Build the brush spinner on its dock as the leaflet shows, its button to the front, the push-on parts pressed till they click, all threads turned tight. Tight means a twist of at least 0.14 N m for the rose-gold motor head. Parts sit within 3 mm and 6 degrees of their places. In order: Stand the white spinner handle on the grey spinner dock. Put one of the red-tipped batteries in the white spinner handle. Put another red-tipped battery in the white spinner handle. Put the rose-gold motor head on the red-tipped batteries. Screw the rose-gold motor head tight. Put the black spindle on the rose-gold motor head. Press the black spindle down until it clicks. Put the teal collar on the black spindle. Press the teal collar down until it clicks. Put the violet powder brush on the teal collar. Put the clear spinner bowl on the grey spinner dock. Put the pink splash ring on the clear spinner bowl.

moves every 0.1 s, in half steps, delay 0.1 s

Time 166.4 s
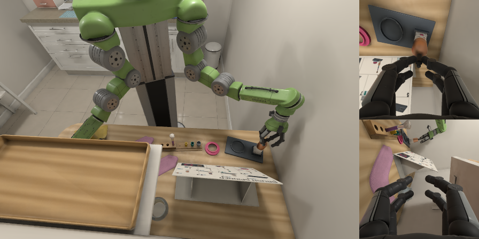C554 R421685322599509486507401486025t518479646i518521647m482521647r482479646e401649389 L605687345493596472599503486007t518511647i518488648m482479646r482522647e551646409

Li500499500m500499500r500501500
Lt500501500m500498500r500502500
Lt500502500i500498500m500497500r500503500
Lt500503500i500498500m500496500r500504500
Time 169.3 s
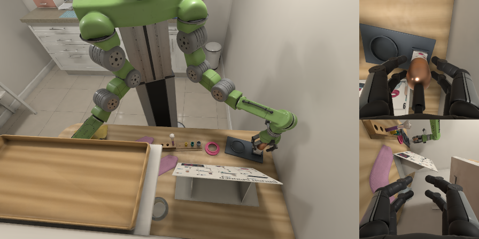C554 R421685322599509486507401486025t518479646i518521647m482521647r482479646e401649389 L605707348499600500599501486050t518533647i518467647m482467647r482533647e550649402

hold
L500500503
L500504503
L498508504
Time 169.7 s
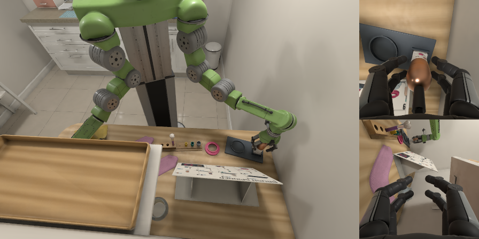C554 R421685322599509486507401486025t518479646i518521647m482521647r482479646e401649389 L605708349500600500599500486050t518533647i518467647m482467647r482533647e550650402

L498508504
L498510504
L498512504
L495516504e498514501
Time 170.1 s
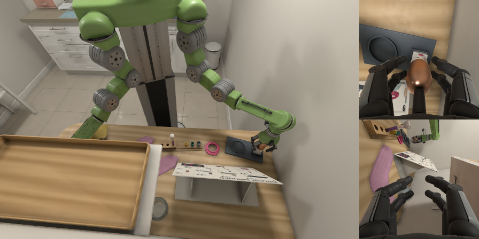C554 R421685322599509486507401486025t518479646i518521647m482521647r482479646e401649389 L605708349500600500599500486050t518533647i518467647m482467647r482533647e550650402

L495520504
L496522505
L497526507
L496530508
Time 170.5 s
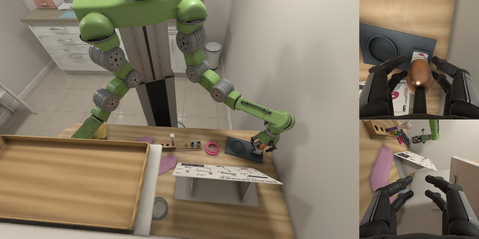C554 R420685323599509486507401486025t518479646i518521647m482521647r482479646e401650389 L605709349501600499599499486050t518533647i518467647m482467647r482533647e550651402

L495534506
L493538507
L504502499500500500500
L501502502501500502500
